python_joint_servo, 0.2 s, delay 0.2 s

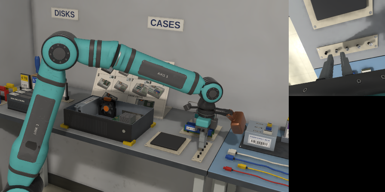R joints 81 12 97 0 71 31, 176 -694 853, 0 0 -100, 93 -37 0, 18. Base. Camera -974 -509 1430, 94 5 -32, 6 -100 5
arm.servo_j([1.406, 0.208, 1.689, 0.001, 1.246, 0.545])
arm.gripper.move(0.018)
base.move(0.000, 0.000, 0.000)

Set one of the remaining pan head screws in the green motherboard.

arm.servo_j([1.405, 0.213, 1.709, -0.001, 1.219, 0.547])
